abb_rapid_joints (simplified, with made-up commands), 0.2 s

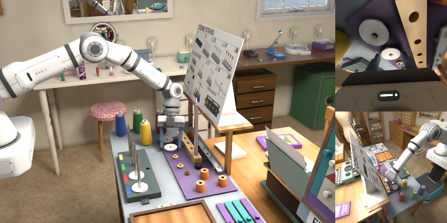R joints -4 65 66 -25 64 -46, 697 -37 29, -19 -39 -90, 90 -43 0, 63. Torso joints 504. Camera 355 -1150 671, 26 88 -39, 95 -30 -3
MoveAbsJ [-4.2,65.2,66.3,-24.7,64.4,-46.2], v10, fine, tool0;
g_MoveTo 63.2;
Set_torso [503.9];

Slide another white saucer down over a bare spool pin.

MoveAbsJ [-4.2,65.2,66.2,-24.7,64.5,-46.3], v10, fine, tool0;
g_MoveTo 46.2;
